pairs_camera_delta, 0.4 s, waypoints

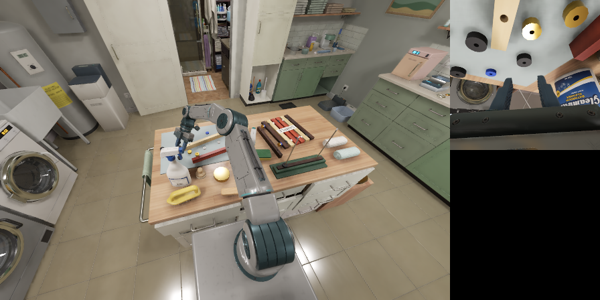R -267 -1 880, -35 90 27, 80 44 -41, 40. Base. Head -14 48. Camera 725, 0 -67 -74

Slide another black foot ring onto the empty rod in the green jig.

position x=-6 y=+39 z=+28 rotation rx=+0.0 ry=-0.3 rz=-0.4
